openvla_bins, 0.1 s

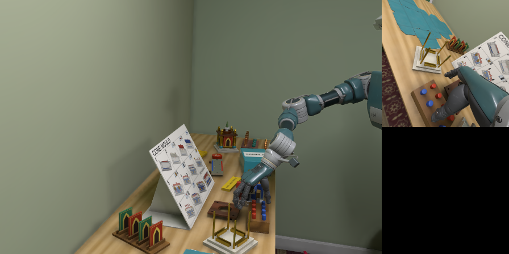R 215 262 1199, -3 97 24, -94 5 -33, 96, tips 15 -12 123, 23 102 126, 6 106 126, -10 40 66, -21 39 60. Base. Camera 617, 3 -97 -24

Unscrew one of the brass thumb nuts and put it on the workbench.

129 121 127 128 131 129 231 128 133 128 128 123 128 128 124 128 128 128 128 128 128 128 128 128 128
